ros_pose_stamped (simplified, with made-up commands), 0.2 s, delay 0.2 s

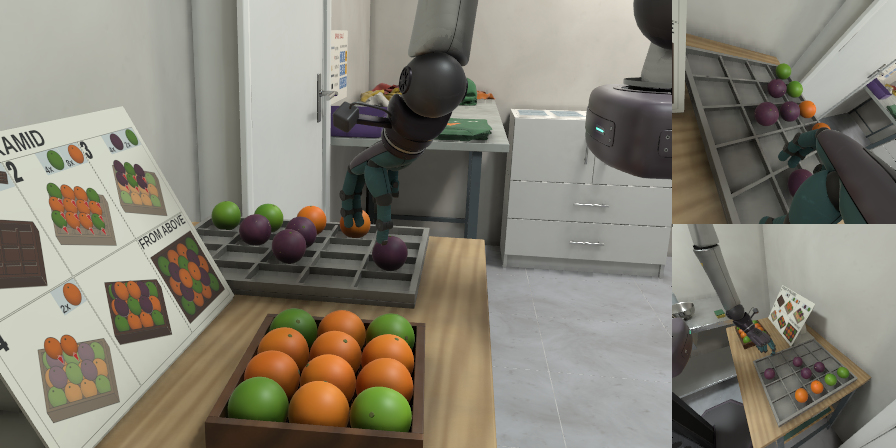R 436 0 944, 3 -3 -100, 61 -79 4, 65, tips 15 7 125, 24 87 126, 6 87 125, -10 41 66, -21 40 59. Base. Camera 306 929 1205, 18 -95 -27, -98 -19 1
pose: {position: {x: 0.4364, y: -0.0003, z: 0.9438}, orientation: {x: 0.947, y: 0.321, z: 0.008, w: 0.018}}
gripper: {position: 0.0650}
thumb: {thumb_x: 0.0151, thumb_y: 0.0068, thumb_z: 0.1245}
index: {index_x: 0.0238, index_y: 0.0868, index_z: 0.1255}
middle: {middle_x: 0.0064, middle_y: 0.0867, middle_z: 0.1252}
ring: {ring_x: -0.0101, ring_y: 0.0406, ring_z: 0.0657}
little: {little_x: -0.0212, little_y: 0.0396, little_z: 0.0592}
base: {forward: 0.0000, left: 0.0000, turn_left: 0.000}

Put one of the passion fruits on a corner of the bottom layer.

pose: {position: {x: 0.4148, y: -0.0902, z: 0.9336}, orientation: {x: 0.959, y: 0.284, z: 0.000, w: 0.000}}
gripper: {position: 0.0653}
thumb: {thumb_x: 0.0153, thumb_y: 0.0065, thumb_z: 0.1245}
index: {index_x: 0.0238, index_y: 0.0870, index_z: 0.1255}
middle: {middle_x: 0.0063, middle_y: 0.0869, middle_z: 0.1253}
ring: {ring_x: -0.0101, ring_y: 0.0406, ring_z: 0.0658}
little: {little_x: -0.0209, little_y: 0.0396, little_z: 0.0592}
base: {forward: -0.0001, left: 0.0001, turn_left: 0.000}
